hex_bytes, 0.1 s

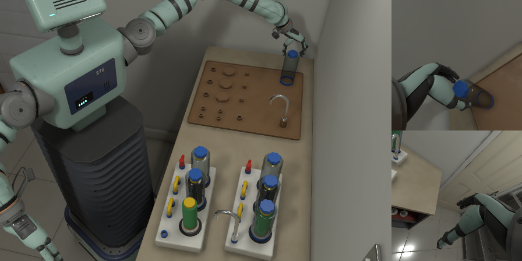R -325 779 357, 0 100 0, 74 0 -67, 81, tips 13 -10 103, 18 89 104, 3 90 105. L 392 930 1262, 0 100 -1, -100 0 4, 54, tips 13 -6 104, 18 -73 106, 3 -73 105. Base. Camera 1906, 0 74 67, 100 0 0

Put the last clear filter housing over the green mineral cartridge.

8008008008008008000008008008008008008008008008007FD7FC80180080080051A800800800800800800800800800800800800
